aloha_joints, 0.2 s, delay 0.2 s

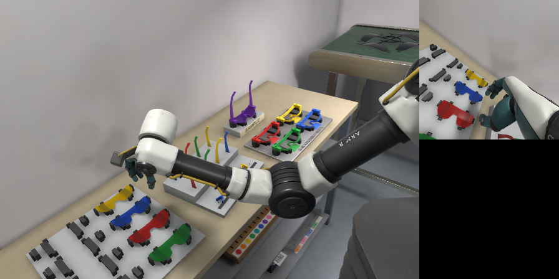R joints 38 6 80 -18 -88 35, 599 -336 171, 0 -1 -100, 74 -67 0, 44, tips 15 17 124, 24 76 126, 6 76 126, -10 40 66, -21 39 59. Torso joints 433. Base. Camera 365 256 697, 6 -82 -56, -100 -2 -9
[0.661, 0.099, 1.390, -0.319, -1.531, 0.618, 0.45, 0.015, 0.017, 0.124, 0.024, 0.076, 0.126, 0.006, 0.076, 0.126, -0.010, 0.040, 0.066, -0.021, 0.039, 0.059, 0.433, 0.000, 0.000, 0.000]

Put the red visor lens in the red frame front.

[0.662, 0.099, 1.387, -0.317, -1.528, 0.619, 0.46, 0.015, 0.018, 0.124, 0.024, 0.076, 0.126, 0.006, 0.076, 0.126, -0.010, 0.040, 0.065, -0.021, 0.039, 0.059, 0.433, 0.006, 0.016, 0.031]
